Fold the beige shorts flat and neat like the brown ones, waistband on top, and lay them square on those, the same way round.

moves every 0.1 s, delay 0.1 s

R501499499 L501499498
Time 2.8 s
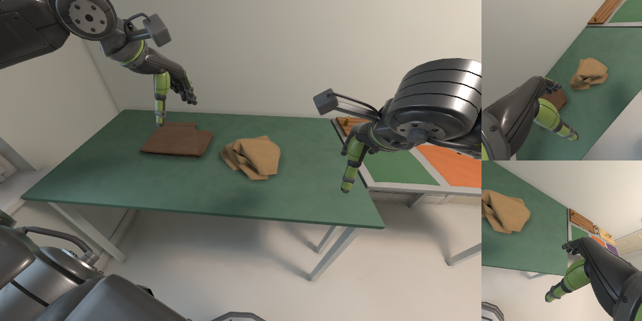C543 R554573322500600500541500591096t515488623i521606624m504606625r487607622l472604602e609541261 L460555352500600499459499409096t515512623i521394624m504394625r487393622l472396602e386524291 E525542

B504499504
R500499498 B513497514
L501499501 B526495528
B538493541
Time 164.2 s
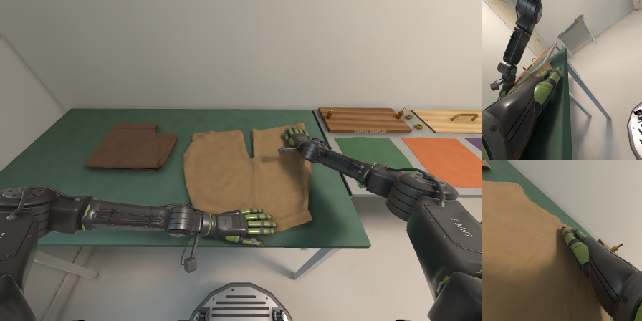C548 R555652401501595532500468595030t556604574i527644596m503654600r483645597l460622585e588586299 L501653300537593503408537487029t555396574i527357597m507348603r481356598l460377585e393585289 E500548

R500496497 L499501497499501505500m501511510r499502502
R500489497498500501500i499498503m504495506 L499495497500501506500r500502501
R500481497498500501500 L499489497500500506500m501510509
R500474496i500501499m500499501r500501499 L498483497501500505500r501499499
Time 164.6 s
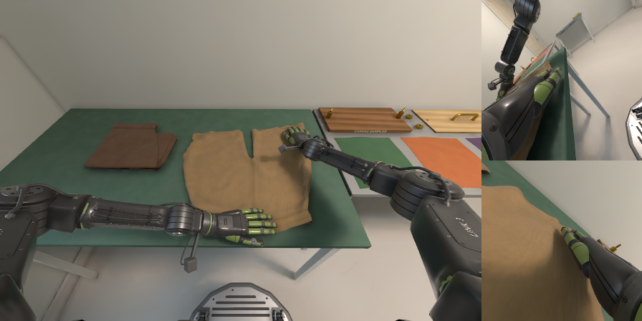C548 R555649400500595531501469595027t556604574i526642599m507651605r482644598l460622585e590585298 L501651300534594503407534488028t555396574i527357597m506351606r481358600l460377585e392584289 E500548

R500471494498498500500m498503497 L496478498m500505505
R501472493498495500500i500501498m497503496 L493475500m499499499r501498499
R502474492499494500500i500501499m498502497 L490473501m498492493r501499499
R503476492499494500500e514480496 L486472502500500501500m498491491
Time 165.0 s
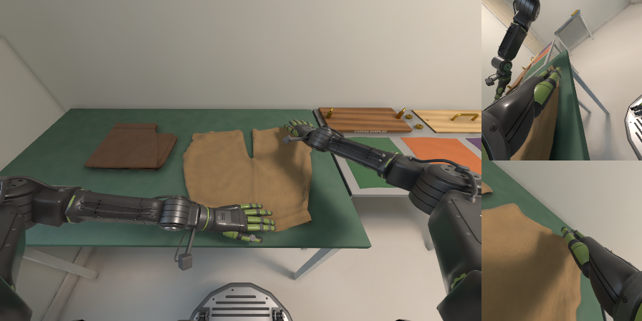C548 R555637397499596529496471596029t556604574i527643597m505652603r482645597l460622585e595578298 L498641300531595504406531488025t555396574i527357597m506355611r482355598l460377585e390578290 E500548

R504477491498494500500 L482472502m498493493
R505477490498494500500 L479472503
R505480490499494500500 L478474503
R505482491499495501500 L478476502500501500500
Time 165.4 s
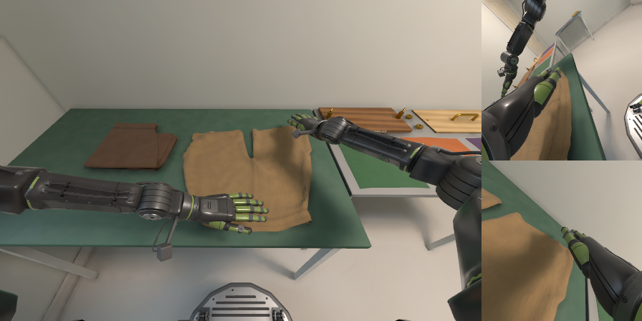C548 R557628394496596526487473596029t556604574i527644597m504653602r482645597l460622585e602570295 L490629301530595504406531488030t555396574i527357597m504347602r482355597l460377585e384563289 E500548

R504486493499496501500 L484482502
R503491495499497500500 L490489502
R502494496 L491492502e513463504
R501495496500499500500 L491492502e507477499
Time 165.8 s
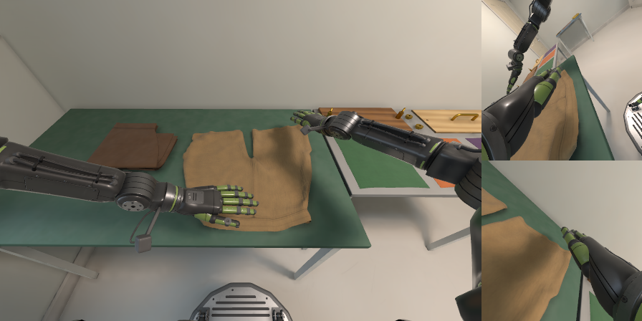C548 R559623391495597525482475595029t556604574i527644597m504653602r482645597l460622585e606566293 L483623303531595504406531488030t555396574i527357597m504347602r482355597l460377585e385541289 E500548

R501494496500498500500 L492493500e499489495
R501493496500498500500 L492493500500499500500e494496492
R501493497 L492493501e493499491
R501494496500499500500 L492493501e491500490
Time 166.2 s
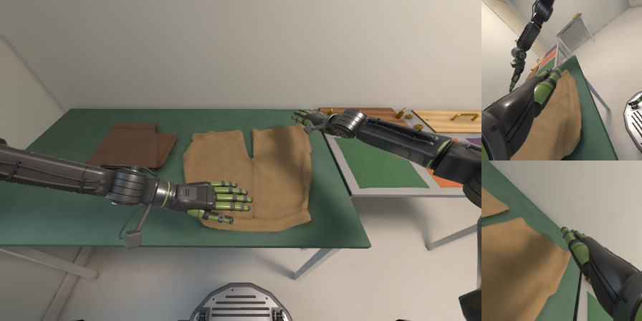C548 R559621390494597525480475595029t556604574i527644597m504653602r482645597l460622585e607564291 L479620303530595504406531488030t555396574i527357597m504347602r482355597l460377585e385535286 E500548

R501494496499498500500 L491492502e489501488
R502493495499497500500 L489491502e489502486
R503492495500497500500 L487492501e489501485
R502492495500498500500 L487492501e489501485
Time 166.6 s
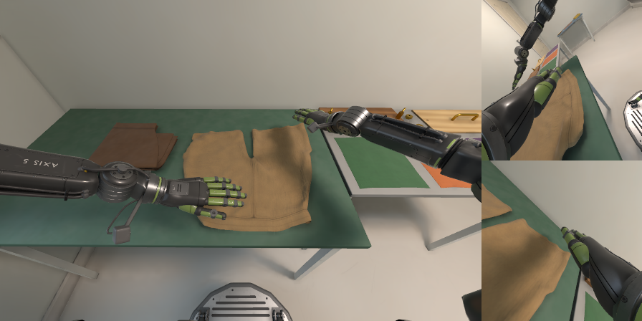C548 R560618388493597523477476594029t556604574i527644597m504653602r482645597l460622585e609562290 L475617304530595504406530488030t555396574i527357597m504347602r482355597l460377585e380535281 E500548

R502492494499498500500 L487492502e491502486
R503489492499496500500 L481489504e487504479
R504485490499495500500 L473486505e482508470
R504482488499494500500 L470487504e482514468
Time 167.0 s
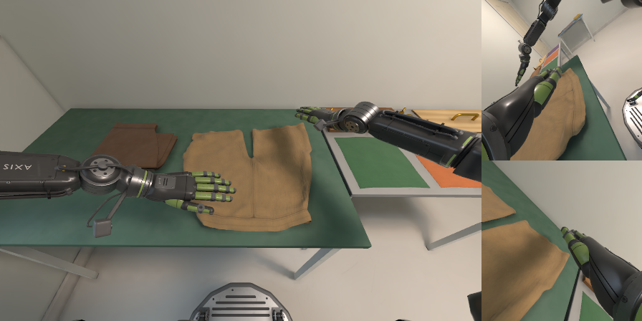C548 R561614385492597522472476593029t556604574i527644597m504653602r482645597l460622585e611560288 L467613306530595504405530488030t555396574i527357597m504347602r482355597l460377585e375536272 E500548

R502482487499493499500 L470490504500501499500e483518470
R502483488498493499500 L471492505e486521473
R502483488498494500500 L471493506e489521475
R503484487498494500500 L471494506500501500500e492519479
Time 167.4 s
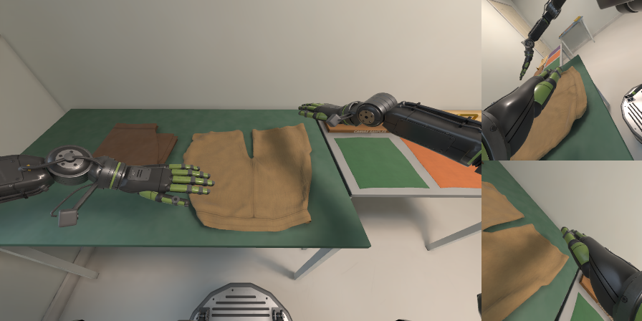C548 R563607380491598519462479590029t556604574i527644597m504653602r482645597l460622585e614556285 L454609309531595504406531489030t555396574i527357597m504347602r482355597l460377585e367544259 E500548

R503483487498493499500 L470493506e494516482
R502484487498493499500 L469493506500501500500e495513484
R502486487498493499500 L469494506500501499500e497510488
R502485487498493499500 L468494507500501499500e498506491
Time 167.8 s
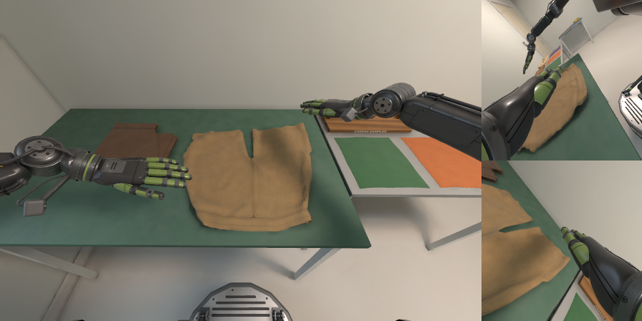C548 R564600375490598516453482586029t556604574i527644597m504653602r482645597l460622585e617554281 L441606312532595503406532490030t555396574i527357597m504347602r482355597l460377585e364551250 E500548

R502485486498493499500 L467495507500501500500e499504494
R502486485498493499500 L467496507499501500500
R502486485498493500500 L467495507500501500500
R501488487498494500500 L469496507500501500500
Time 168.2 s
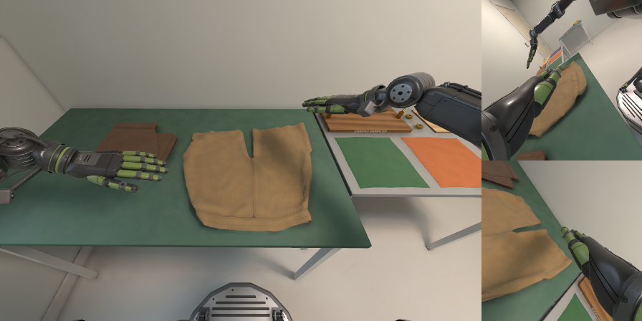C548 R564594369490599512443485581029t556604574i527644597m504653602r482645597l460622585e619552278 L426604315533594503406533492030t555396574i527357597m504347602r482355597l460377585e364553246 E500548

R501490488499495499500 L472498506500501500500
R501491490499496499500 L478498505
R500493492499497500500 L485498503
R500496495 L492499501
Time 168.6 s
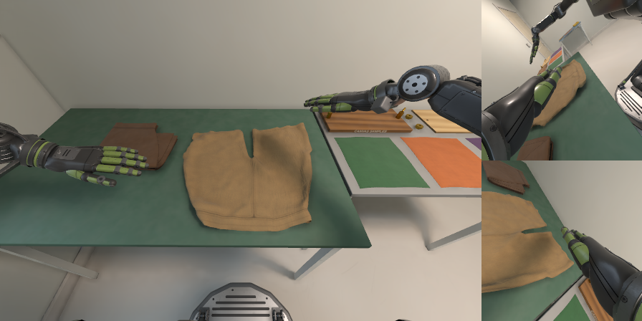C548 R565590364491599509438487577029t556604574i527644597m504653602r482645597l460622585e621552276 L415603318534594503406534493030t555396574i527357597m504347602r482355597l460377585e364553246 E500548

hold
R501499499
hold
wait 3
R501499499 L501498499
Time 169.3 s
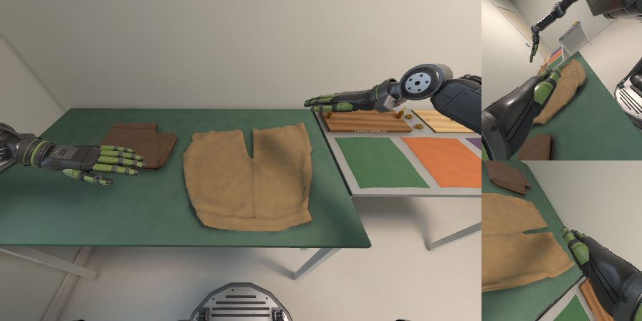C548 R565590364490599509437487577029t556604574i527644597m504653602r482645597l460622585e621551275 L413603318533594502406534493030t555396574i527357597m504347602r482355597l460377585e364553247 E500548

hold
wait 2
Lt503501500i500501501
Lt518516510i498508509m500505505r500501502
Lt522544528i497518517m500517514r502510509l502503504
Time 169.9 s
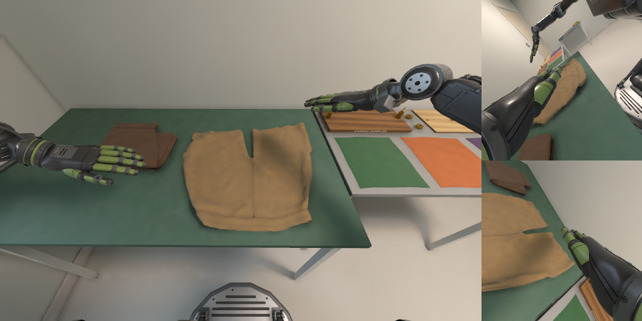C548 R565590364490599509437487577029t556604574i527644597m504653602r482645597l460622585e621551275 L414603318533594502406534493030t556396574i527357597m504347602r482355597l460377585e364553247 E500548

Lt502572543i496527521m500532520r503518515l506508510
Lt461587540i496525516m500534514r504529519l509514514
Lt442573521i497518509m500527508r503526514l509515513
Lt458541505i499510505m500515503r502518508l506510507
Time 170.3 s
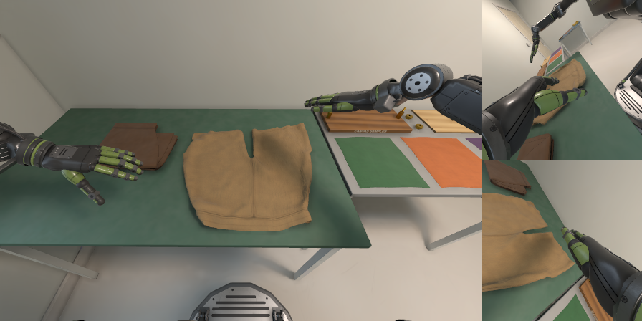C548 R565590364490599509437487577029t556604574i527644597m504653602r482645597l460622585e621551275 L414603318533594502406534493072t563468619i522384620m504379622r485375614l466385594e364553247 E500548

Lt482520497l503505503
Lt491507498i500502501
Ll501501501
Rt502499500i500499501 Lr500501500l501501501
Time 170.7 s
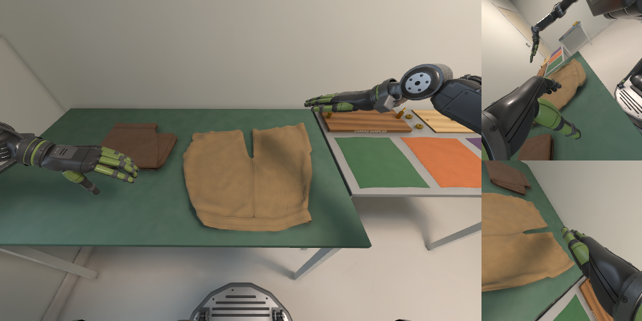C548 R565590364490599509437487577029t556604574i527644597m504653602r482645597l460622585e621551275 L414603318533594502406534493096t520511624i521394624m504393625r487392622l471396602e364553247 E500548

Rt517484510i499491509m500495506r500498502
Rt522456528i497483516m500482515r502490510l502498503 Ll500499500
Rt502427543i495469522m500465520r503485514l505494508
Rt460412541i496477516m500466515r504469519l508489512
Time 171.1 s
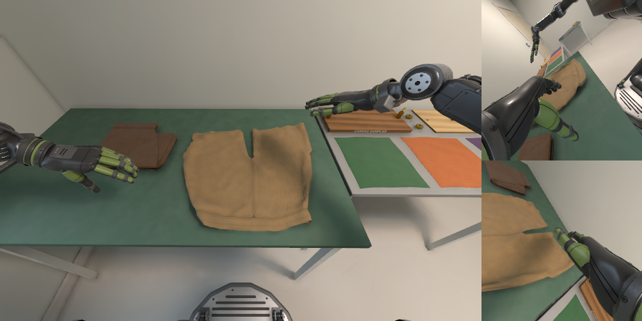C548 R565590364490599509437487577038t572587585i525635606m504646609r483641601l460622586e621551275 L414603318533594502406534493096t516512623i521394624m504394625r487393622l472396603e364553247 E500548

Rt442427521m500477508r503479513l510485514
Rt459458504i499491504m500487502r502484507
Rt483481497r501491503
Rt491493498l501498501
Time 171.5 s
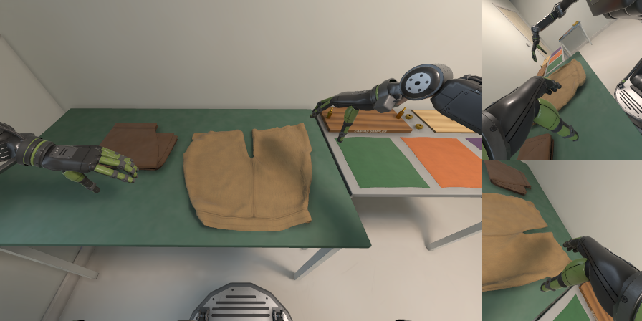C548 R565590364490599509437487577096t524494625i521610622m504610625r487614620l471606601e621551275 L414603318533594502406534493096t515512623i521394624m504394625r487393622l472397603e364553247 E500548

hold
hold
B502503504
B510511516
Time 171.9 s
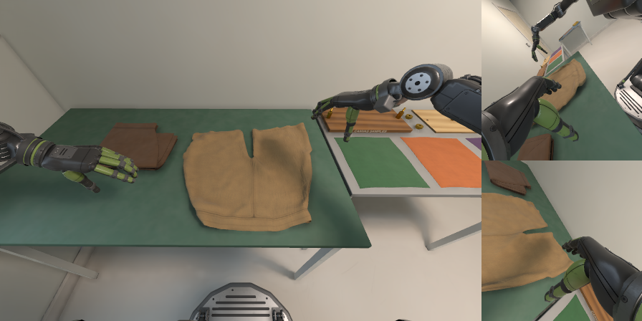C548 R565590364490599509437487577096t516488623i521606624m505606625r487607621l472601604e621551275 L414603318533594502406534493096t515512623i521394624m504394625r487393622l472397603e364553247 E500548

R499499499 L499500499 B521523533
B528532546
B530534549
R497500502 B526530543
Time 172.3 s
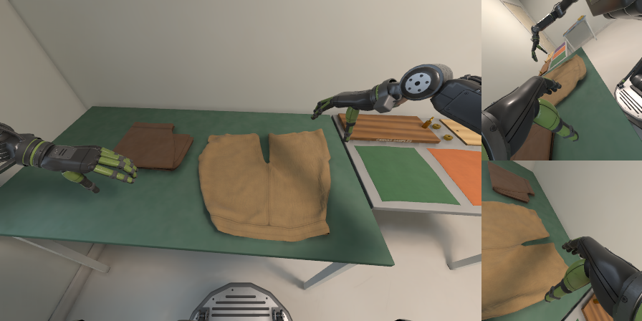C548 R564590364490599509437486577096t516488623i521606624m505606625r487607622l472601604e619552276 L413603319533594503406533493096t515512623i521394624m504394625r487393622l472397603e362553248 E500548

B518519528
hold
hold
hold
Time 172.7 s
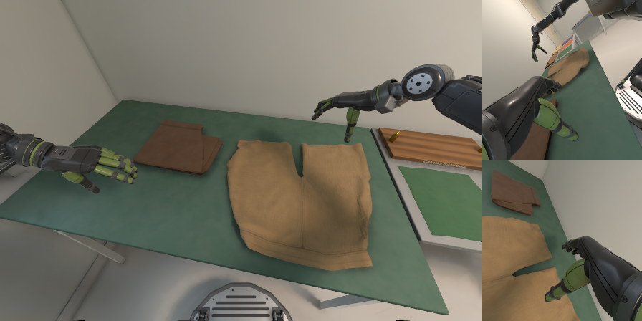C549 R566590362491599508437488577096t516488623i521606624m505606625r487607622l472601604e624551272 L415604317534594502406534492096t515512623i521394624m504394625r487393622l472397603e366553244 E500548

hold
hold
hold
hold
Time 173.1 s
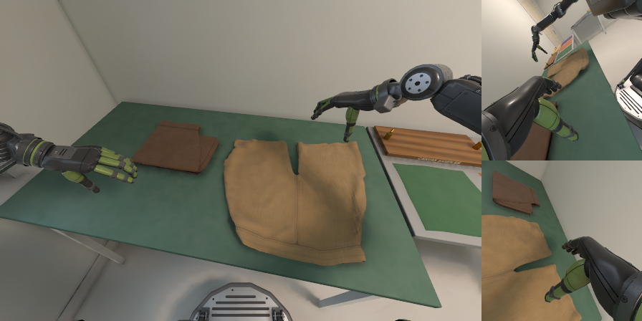C548 R565590364490599509437487577096t516488623i521606624m505606625r487607622l472601604e620552275 L413603318533594503406533493096t515512623i521394624m504394625r487393622l472397603e363553247 E500548

hold
hold
hold
hold
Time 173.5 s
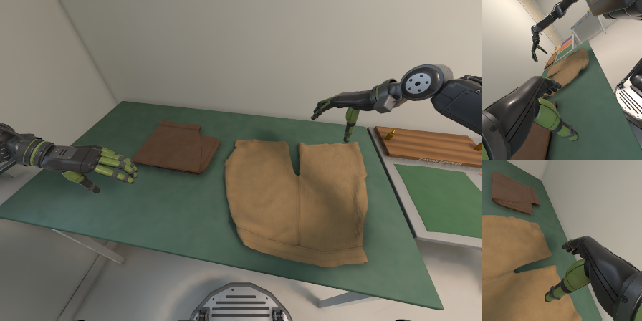C548 R565590363490599509437487577096t516488623i521606624m505606625r487607622l472601604e621552275 L414603318533594502406534493096t515512623i521394624m504394625r487393622l472397603e364553246 E500548

hold
hold
hold
Rr500499500
Ri501500500r500482501l499500500
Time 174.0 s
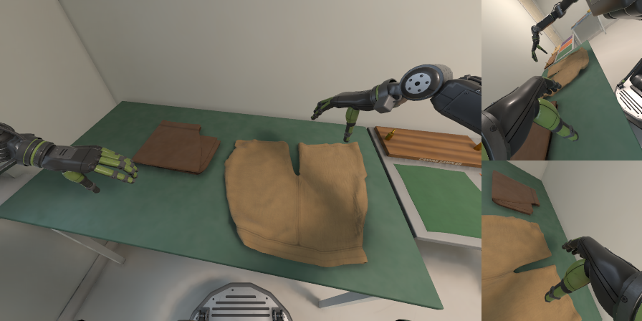C548 R565590363490599509437487577096t516488623i521606624m505606625r487607622l472601604e621552275 L414603318533594502406534493096t515512623i521394624m504394625r487393622l472397603e364553247 E500548

Ri502500500m501500500r501452490l502469504
Ri503500500r502438461l506443487
Ri502500500m502500500r502458450l507445459
Rr502485459l505474453
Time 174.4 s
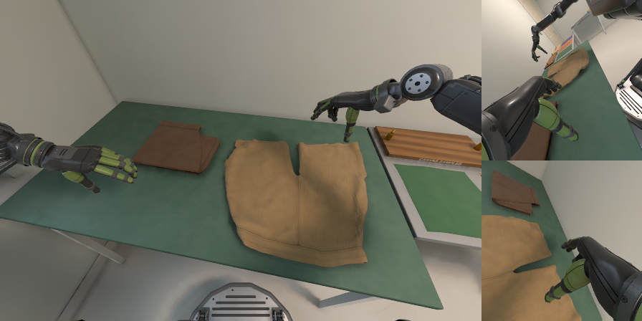C548 R565590363490599509437487577096t516487623i523606624m505606625r489545596l476552600e621552275 L414603318533594502406534493096t515512623i521394624m504394625r487393622l472397603e364553247 E500548

Rr501498485l501496472
Rr500500498
R499499499t499505501i500494501m500494500r500500497l500501497 L501499499t500496501i500506501m500505500r500505500l500504502
R495499500500501500500t499512501i500484501m500487500 L504499498t500489501i500516501m500512500r500512500l500510505
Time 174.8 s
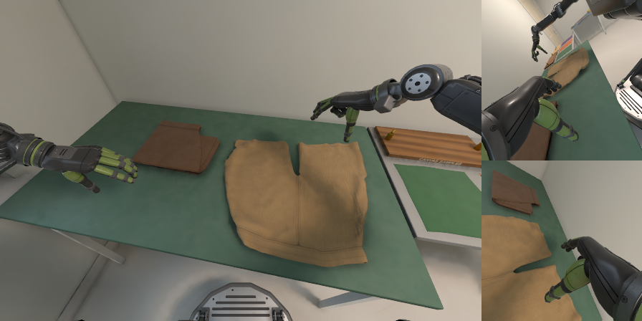C548 R565590363490599509437487577096t515488623i524605624m507606625r490540570l479539561e621552275 L414603318533594502406534493096t515512623i521394624m504394625r487394622l472397603e364553247 E500548

R488499502500502500500t500513501i500485501m500487501l500500499 L508499497500499499500t500485501i500515501m500512500r500512500l500511505
R480500504500504499500t500512500i500488500m500487500 L513499497t499488500i500512500m500512500r500512500l500511503
R474500505499505499500t500505500i500495500m500495500 L518500496501499498500t499489500i500511500m500512500r500512500l500510501
R471501506499506499500t500506500i500497500m500495500 L521501495501498497500t500490500i500504500m500512500r500511500l500505500
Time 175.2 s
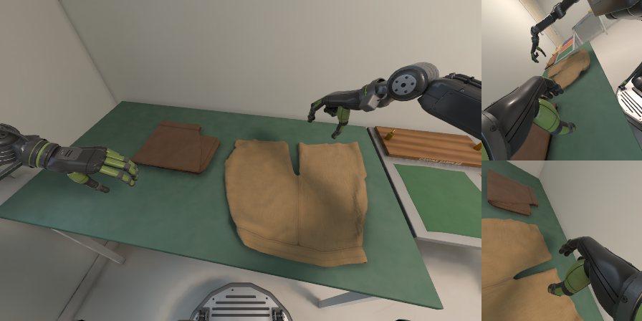C548 R558590365492599509440488579070t515503624i524587625m507589625r490540566l479539559e619551278 L418603317534594503407535492070t515496625i521413626m504409625r487410622l473413609e364553246 E500548

R468503507499507499500t500507500i500498500 L523501495500497497500t500495500i500505500m500505500r500505500l500502500
R467503507499507500500t500503500i500499500m500497500 L525501495500498498500t500497500m500504500r500503500l500501500
R468504507500507500500t500506500i500497500m500497500e482492520 L525501494501498498500i500502500m500501500r500502500
R470505507500507499500t500499500i500501500m500499500e480494521 L525502494501498497500t501491499i500505499m500503499
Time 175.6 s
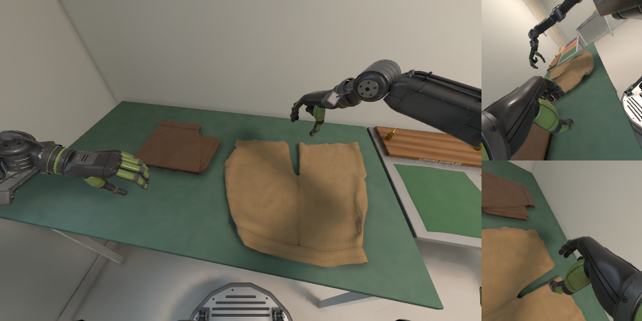C548 R544592368493599507449490585062t515509624i524585625m507586625r490540566l479539559e613549287 L429604316538593504408538489055t515488625i521420626m504418625r487418622l472417609e364554245 E500548

R470506507499507499500i500501500e479498521 L525503495501498497500t500498500i500502500m500501500
R471507508499507499500e477497521 L525503495501498498500t500501500i500499500
R473508508499507499500 L525504495500497498500
R474508507499508499500 L525504495500498497500
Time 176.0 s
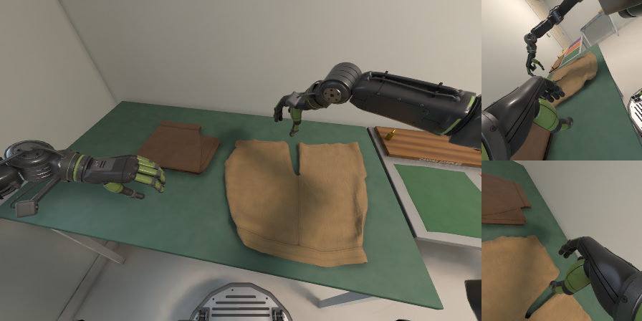C548 R531595372496600507458492590062t515508624i524585625m507585625r490540566l479539559e603547296 L440606314541591506410541486051t515486624i521421625m504420625r487419622l472417609e364554246 E500548

R475509507500507499500 L525504495501498497500
R476509507500507499500 L526505495501498497500
R477509506499507500500 L526505495501498497500
R478510507499507500500 L526505495501498498500
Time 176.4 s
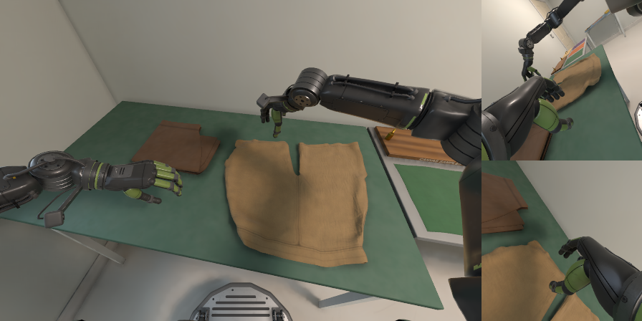C548 R520599375498600506468494595062t515508624i524585625m507585625r490540566l479539559e593548303 L451608312545589508412545484052t515487624i521420625m504420625r487419622l472417609e365554250 E500548

R480510507500507499500 L525506496500498498500
R481511506500507499500 L525508496500498497500
R481513506499507500500e475503510 L526509497501498497500e506501520
R482515507499507500500 L526511498501499497500
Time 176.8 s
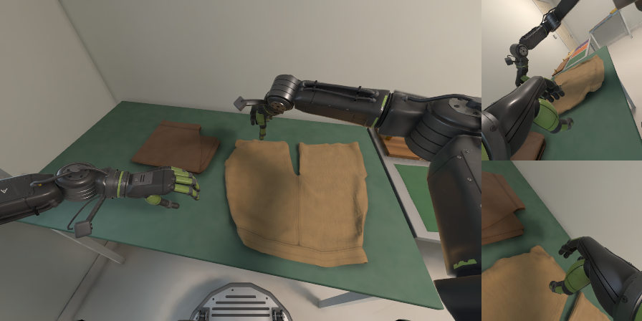C548 R511605379499600504479496598062t515508624i524585625m507585625r490540566l479539559e582550309 L462612311548587510415549481052t515487624i521420625m504420625r487419622l472417609e366555256 E500548

R483516507500507500500 L525513498501499497500
R484519507499507500500 L526515499501499497500
R485519507499507500500 L526516500501499498500
R485521507500507500500 L527518500501498498500
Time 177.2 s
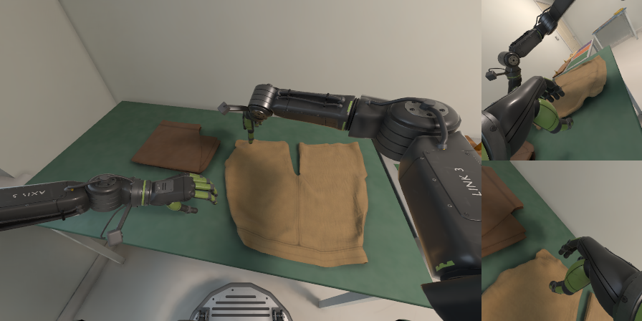C548 R503613382500600502490498599062t515508624i524585625m507585625r490540566l479539559e571553312 L473618310551585512417552480052t515487624i521420625m504420625r487419622l472417609e369558265 E500548

R486522507500506500500 L526519500501498497500
R488521506499506500500 L524519500501499497500
R490519505499506500500 L522517500501499497500
R493515504500505500500 L518512501
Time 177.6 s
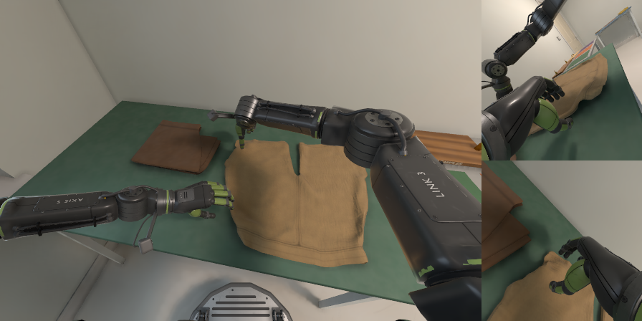C548 R497623385500600501499499600062t515508624i524585625m507585625r490540566l479539559e560559314 L484627311554583513420556479052t515487624i521420625m504420625r487419622l472417609e374570273 E500548

R496510503501503500500 L513508500501499499500
R499505501 L507504500
L502501499
R500499499500500500500
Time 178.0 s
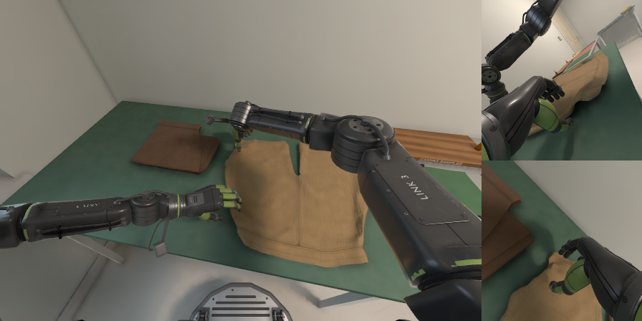C548 R495627386500600501503499600062t515508624i524585625m507585625r490540566l479539559e554563314 L489630311555582515421557479052t515487624i521420625m504420625r487419622l472417609e378577275 E500548

Re497497500
hold
R502498499
hold
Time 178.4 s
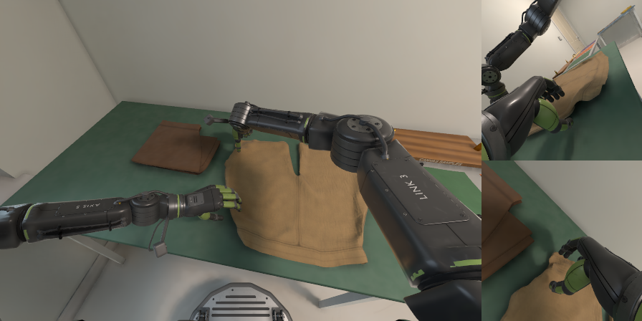C548 R495628387500600501503499600062t515508624i524585625m507585625r490540566l479539559e554562314 L489631311555582515421557479052t515487624i521420625m504420625r487419622l472417609e378578275 E500548

Lt500495500i500505500m500505500r500505500l500505500
L501500497500501499500t500493500i500503500m500502500
R500499499 L500500496t500497500i500503500m500503500r500503500l500503500
R500500499 L499501495501501499500t500493499i500504500m500502500r500501500
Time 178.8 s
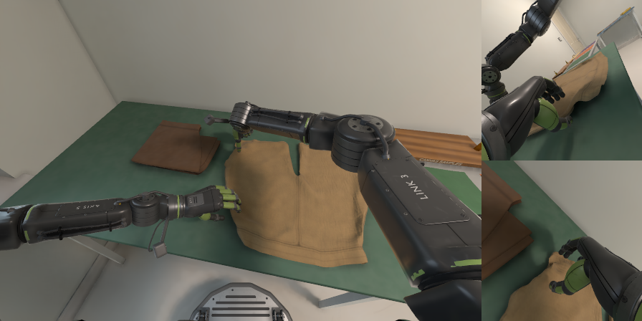C548 R495628386500600501503499600062t515508624i524585625m507585625r490540566l479539559e554562314 L489631311556581514421558479044t515482624i521423625m504423625r487423622l472422609e378578274 E500548

R501501499 L500501494501502498500t500501500i500501500
R501501499 L500501494501502497500t500501500
R502501499 L501500494501502497500
R501501499 L501501494500502497500t500501500
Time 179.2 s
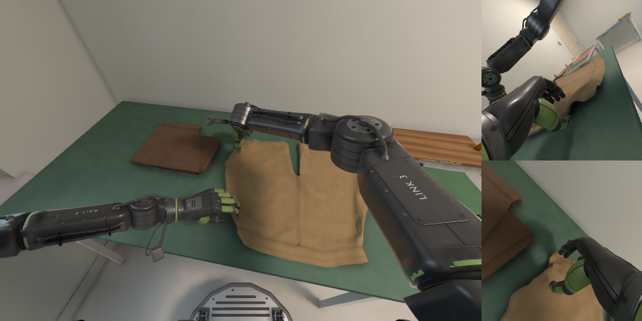C548 R495628386500600501503499600062t515508624i524585625m507585625r490540566l479539559e554563314 L488631309559579514423561482042t515481624i521425625m504425625r487424622l472422609e377581271 E500548

R501502499 L502501494500503497500
R501502499 L502501495501503497500
R501502499 L503501496501503496500
R501502499 L503501497501503496500
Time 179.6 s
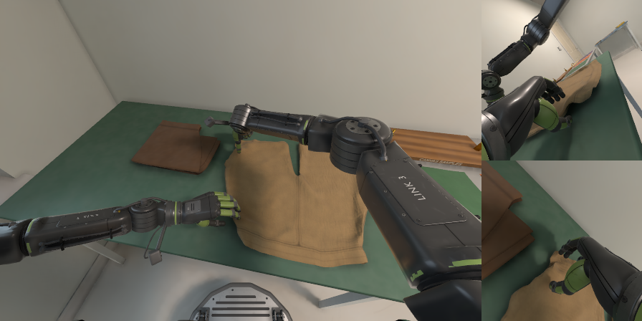C548 R495630387500600501503499600062t515508624i524585625m507585625r490540566l479539559e554564314 L489632306564576512425565486043t515482624i521424625m504425625r487424622l472422609e377584269 E500548

R501502499 L504500498501502497500
R502502499 L506500498500501498500
R502502499 L507500499500501498500
R501501499 L507500500
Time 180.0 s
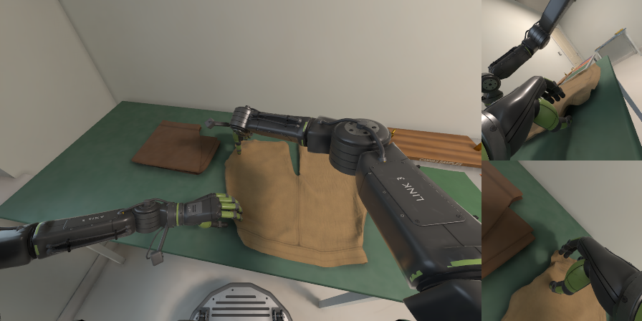C548 R495631386500600501503499600062t515508624i524585625m507585625r490540566l479539559e553564314 L491632306568573511428568488043t515482624i521424625m504425625r487424622l472422609e378587268 E500548

R501501500 L506500500501501499500
R501501499 L506499499501501499500
R501501499 L506499499500501499500
R501501499 L506499500500501499500
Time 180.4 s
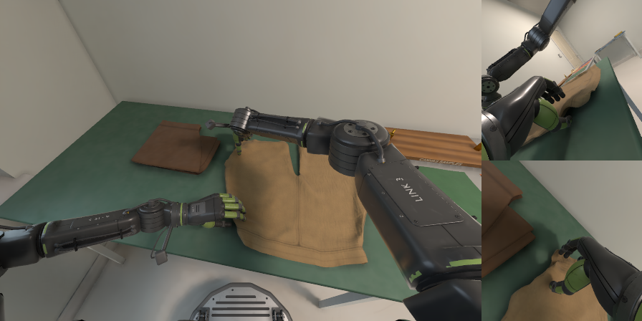C548 R495632387500600501503499600062t515508624i524585625m507585625r490540566l479539559e553565314 L494633306569571510429570490043t515482624i521424625m504425625r487424622l472422609e380589269 E500548

R501502499 L506499500500501499500
R501502499 L507499500
R501501499 L507499500
R501501499500501501500 L506499500
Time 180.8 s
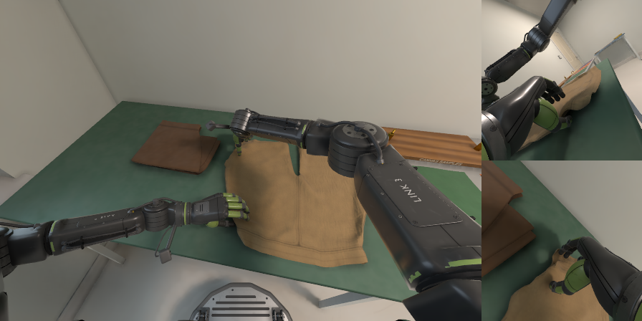C548 R495633387500600501503499600062t515508624i524585625m507585625r490540566l479539559e553566314 L496633306570571509430571490043t515482624i521424625m504425625r487424622l472422609e382591271 E500548

R501502499 L506499500
R501502499500500500500 L506499500
R501501499 L506499500
R501501499 L505499500
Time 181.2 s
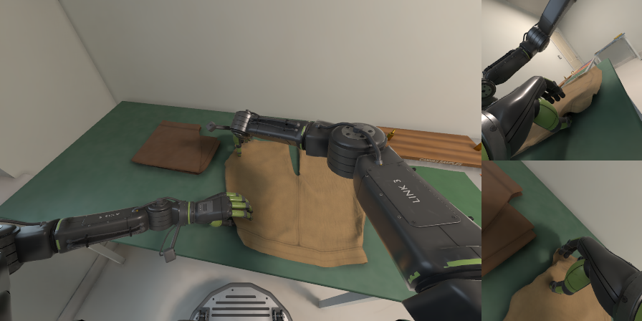C548 R495634387500600501504499600062t515508624i524585625m507585625r490540566l479539559e553567314 L498633307570571509430571490043t515482624i521424625m504425625r487424622l472422609e383592273 E500548

L504499500
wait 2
L501499499
hold
Lt500496500i500505500m500504500r500505500l500505500
Lm500505500
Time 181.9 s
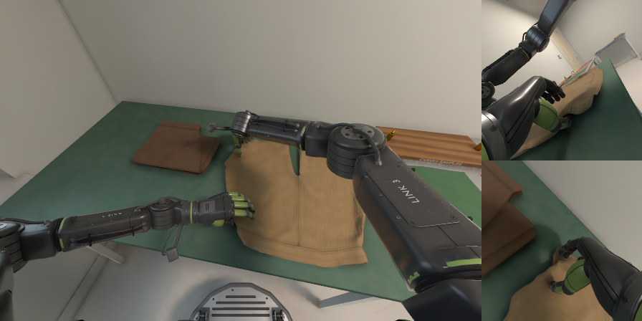C548 R495635387500600501504499600062t515508624i524585625m507585625r490540566l479539559e553567314 L500633307570571509430571490043t515482624i521424625m504425625r487424622l472422609e384592274 E500548

Lt500496500i500505500m500505500r500505500l500505500
Lt500496500i500505500m500505500r500505500l500505500
Lt500496500i500505500m500505500r500505500l500505500
Lt500496500i500505500m500505500r500505500l500505500
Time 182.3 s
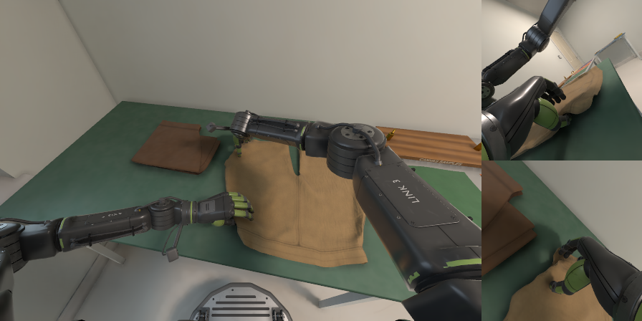C548 R495635387500600501504499600062t515508624i524585625m507585625r490540566l479539559e553567314 L500633307570571509430571490032t515477624i521431625m504431625r487430622l472428609e384592274 E500548

Lt500496500i500505500m499505500r500505500l500505500
Lt500496500i500505500m499505500r500505500l500505500
Lt500496500i500505500m500505500r500505500l500505500
Lt500495500i500505500m500505500r500505500l501505500
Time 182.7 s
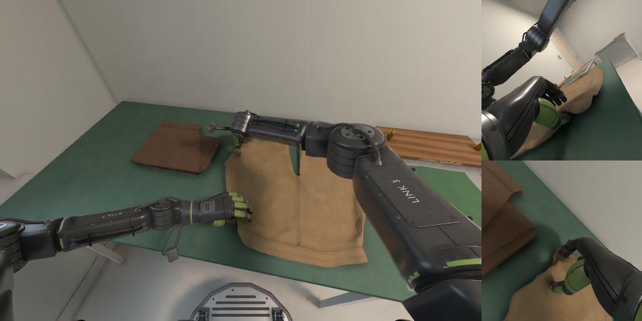C548 R495635387500600501504499600062t515508624i524585625m507585625r490540566l479539559e553567314 L500632307570571509430571490020t515472624i521437625m504437625r487437622l472435609e384592274 E500548

Lt500495500i500505500m500505500r500506500l501505500
Lt500495500i500505500m500505500r500506500l500505500
Lt500495500i500506500m500505500r500506500l500505500
Lt500495500i500506500m500505500r500506500l500505500
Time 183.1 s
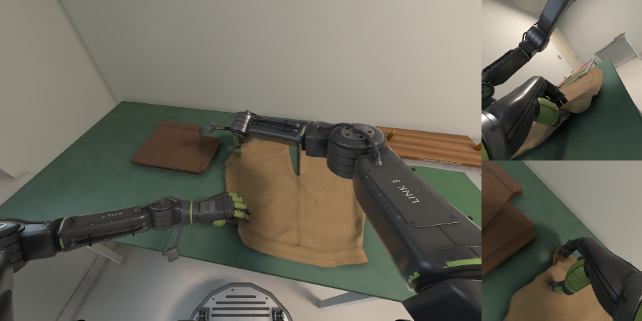C548 R495635387500600501504499600062t515508624i524585625m507585625r490540566l479539559e553567314 L500632307570571509430571490008t515467624i521443626m504444625r487444622l473441609e384592274 E500548

Lt500495500i500506499m500505500r500506500l500505500
Lt500495500i500507499m500505500r500505500l500505500
Lt500494500m500505500l500505500
Lt500493499
